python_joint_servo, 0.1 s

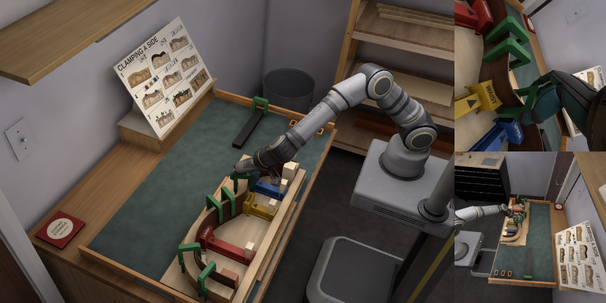R joints -25 38 25 89 -70 44 66, 502 314 122, 11 -26 -96, 94 33 2, 39, tips 9 5 104, 13 75 106, 5 38 53. Torso joints 590. Base. Camera 158 1141 1105, 32 -65 -69, -90 -44 1
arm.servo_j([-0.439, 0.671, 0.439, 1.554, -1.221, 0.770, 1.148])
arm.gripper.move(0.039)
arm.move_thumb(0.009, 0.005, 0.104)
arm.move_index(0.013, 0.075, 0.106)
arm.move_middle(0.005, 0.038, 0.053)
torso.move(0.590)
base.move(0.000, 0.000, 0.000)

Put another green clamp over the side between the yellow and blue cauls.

arm.servo_j([-0.437, 0.663, 0.437, 1.562, -1.220, 0.766, 1.148])
arm.move_thumb(0.010, 0.004, 0.104)
arm.move_index(0.013, 0.076, 0.106)
